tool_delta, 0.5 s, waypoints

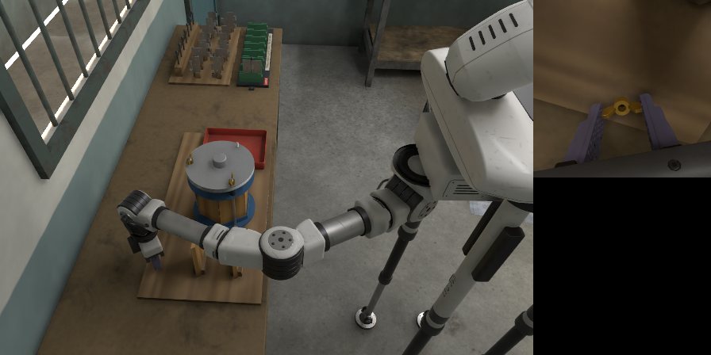R -299 979 607, 1 100 -1, 50 -1 -87, 39. Camera 1829, 1 73 68, 100 -1 0

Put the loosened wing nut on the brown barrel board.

R500499500500500500514
